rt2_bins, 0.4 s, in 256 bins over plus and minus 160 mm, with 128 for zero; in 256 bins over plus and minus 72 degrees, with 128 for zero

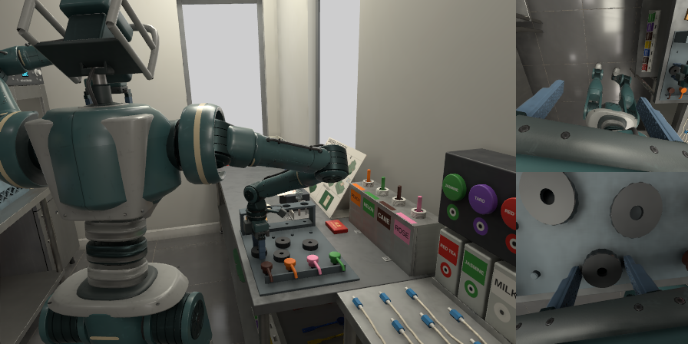R 329 -290 23, 0 0 -100, -94 -35 1, 65. L 322 144 487, 0 0 -100, 0 -100 0, 110. Base. Camera -681 -394 595, 96 9 -28, 8 -100 -5

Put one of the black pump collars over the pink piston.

0 128 128 128 128 128 128 142 128 128 128 128 128 128 0 128 128 128
